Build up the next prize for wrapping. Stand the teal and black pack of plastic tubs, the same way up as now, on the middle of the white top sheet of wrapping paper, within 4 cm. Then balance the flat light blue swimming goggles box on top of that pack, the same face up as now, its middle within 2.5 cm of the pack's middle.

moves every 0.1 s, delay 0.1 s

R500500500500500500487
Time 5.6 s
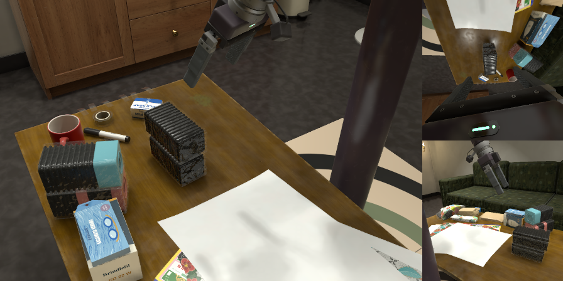C540 R498602424462589526436495423110e493495383

R496501500500501500500
R491503499499502500500
R486504497497505501500
R483505496495510501500
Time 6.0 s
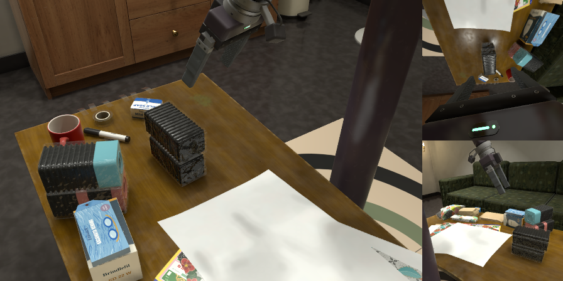C540 R495603424462589526434494425097e492494384

R482506496494514501500
R483506497493516502500
R484505496492517502500e486494522
R485505496492517502500e486494523
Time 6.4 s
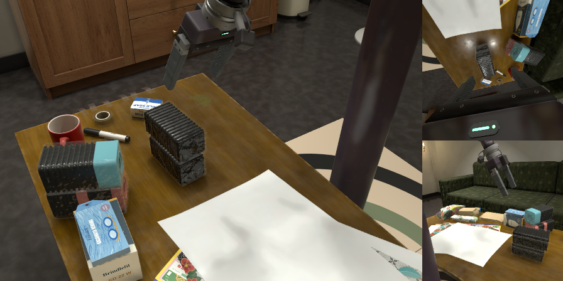C540 R488605422466590525420486441097e487490391

R485505497492517502500
R485505497492517502500
R485505497492517502500
R485505496492517502500
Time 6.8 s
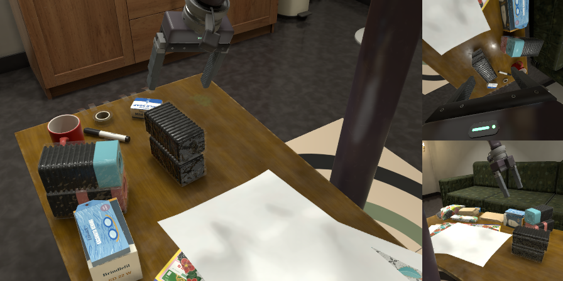C540 R482607421469592523410479462097e482488400

R485505496492517502500
R484505496492516502500e491499521
R484505497492517502500
R484505497492517502500
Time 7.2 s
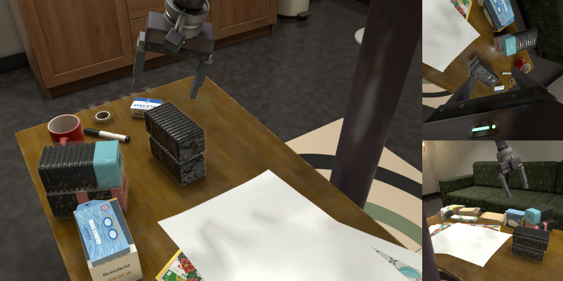C540 R475610419472594520404473492097e479488407

R485505496492517502500
R485505496492517502500
R484505496492516502500
R484505496492516502500e494504520
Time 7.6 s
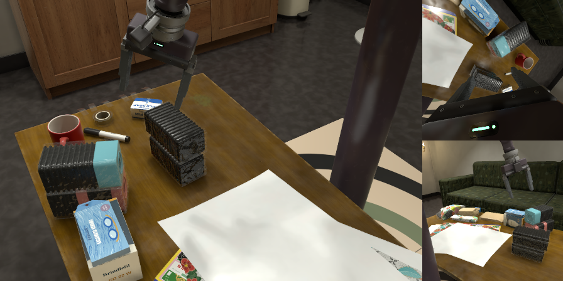C540 R468612418474595516407471520097e476488414

R484505496492517502500
R484505497492517502500
R484505496492517502500
R484505496492517502500
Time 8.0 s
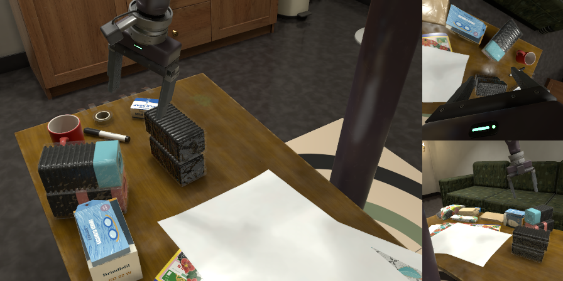C540 R462614416475596511416472546097e474490421

R484505496492516502500
R484505496492517502500
R484505497492517502500e496509517
R484505497492516502500
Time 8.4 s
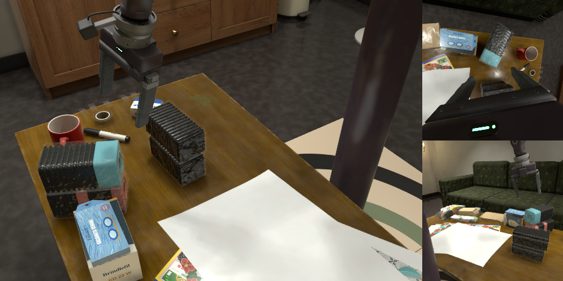C540 R456616415474596507429476566097e473493426

R484505496492516503500
R484506496492517503500
R484506497492517502500
R484506496492517502500
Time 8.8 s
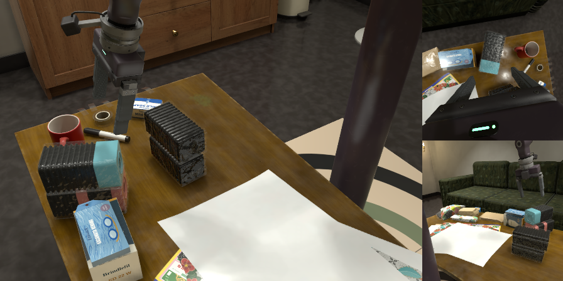C540 R448619413472596502452484586097e471497432

R484507496492517502500
R484507497492516502500
R484508497492516502500e499515511
R483510497493515502500e499517510
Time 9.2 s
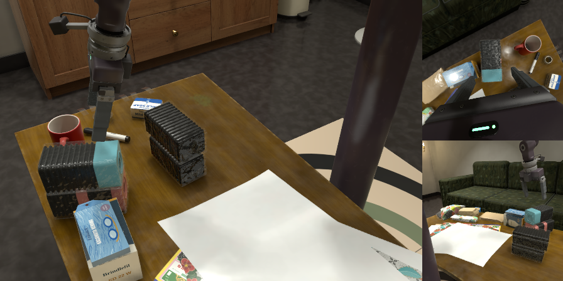C540 R442622412470595499472493596097e471502435

R485511497495510502500
R489511498497505501500
R494508499498502501500
R497504499
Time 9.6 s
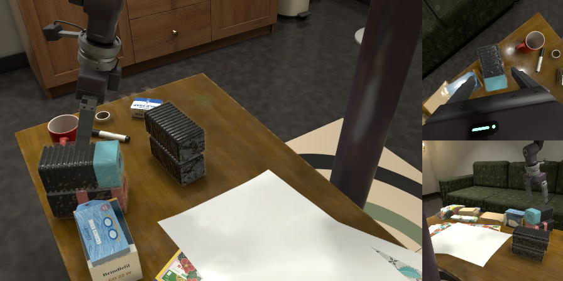C540 R436627411468595496489500599097e471509438

hold
R500500500
hold
hold
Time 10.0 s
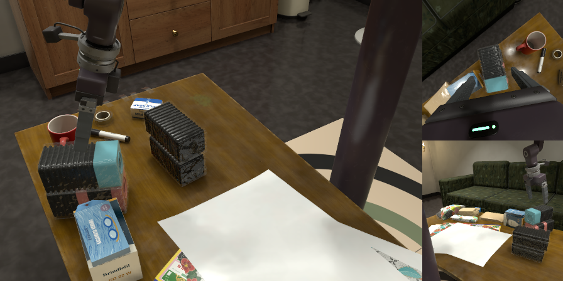C540 R435627410467594496489500599097e471510438

R499506500
R497513500501501500500
R493524499
R490533498500501500497
R489534498
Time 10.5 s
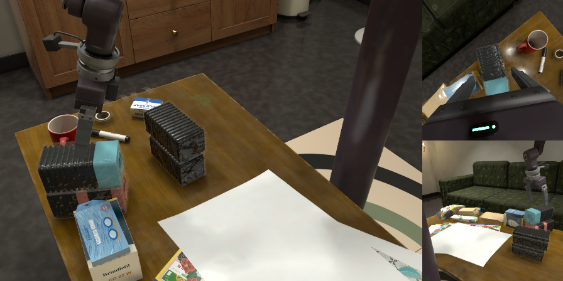C540 R435631410467595497490500599097e471516437

R490529499500500500500
R492520500500500500497
R494513500
R497507500
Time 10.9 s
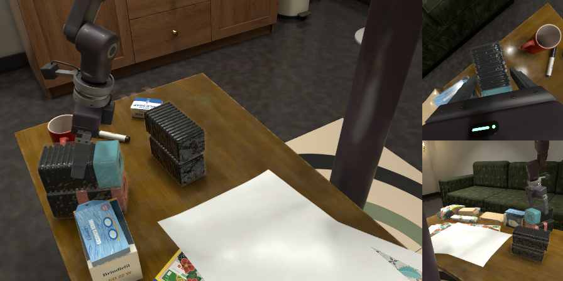C540 R430645410468595498490499600091e475532438

hold
hold
R499500500500500500497
hold
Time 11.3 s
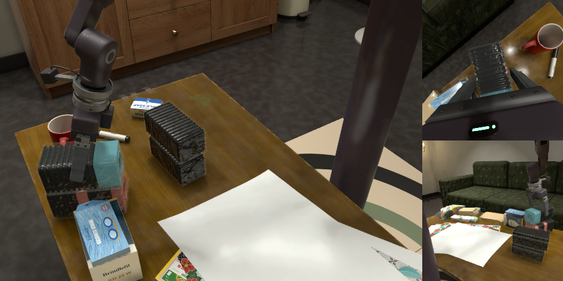C540 R430647410468595497490500600091e476534438

R500500500500500500497
hold
R500500500500500501497
hold
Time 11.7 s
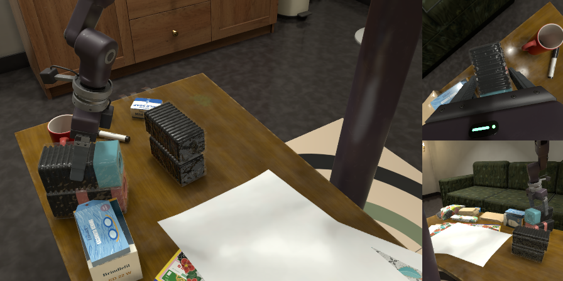C540 R429647410468595497490500600085e476534438

R500500500500500500497
hold
hold
R500500499500500500497
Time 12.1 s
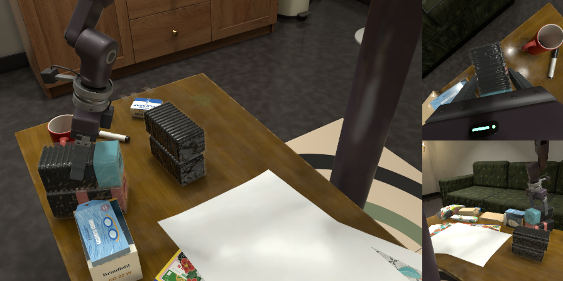C540 R429647410468595497490500600080e476534438

hold
R500500500
R500500500500500500497
R500499500
R500494500
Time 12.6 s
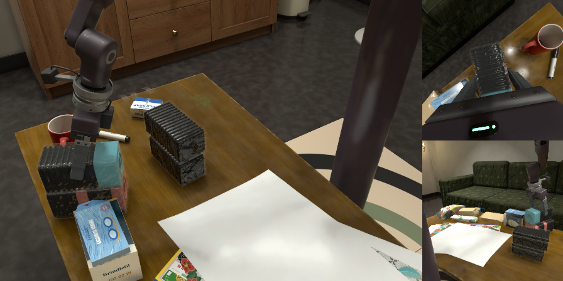C540 R429647410468595497490500600078e476534438

R500487500
R504476499500499500497
R509467496500498500500
R523467492500494500500
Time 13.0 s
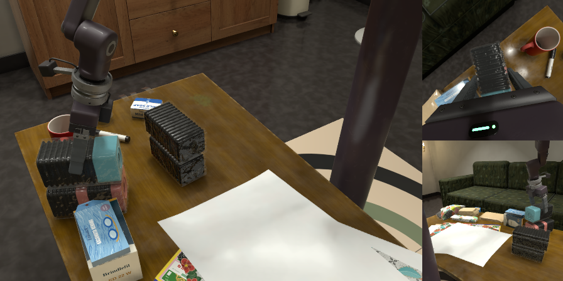C540 R430641409467594497490500599077e473527438

R537472488500489499500e495456484
R546484485501485499500e498473490
R550496484501483499500e499492499
R550502483500482499500e500504503
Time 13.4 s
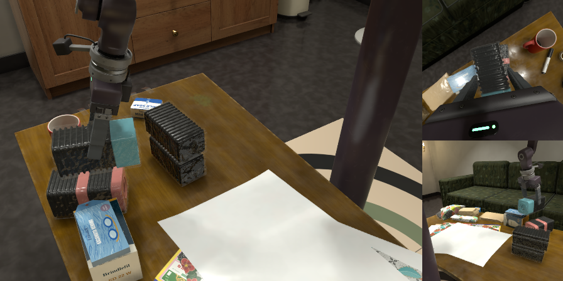C540 R444630405468595492475499597076e471511433

R550503482500481499500e500508503
R550502482500481500500
R550503483500481500500
R550503483500481499500
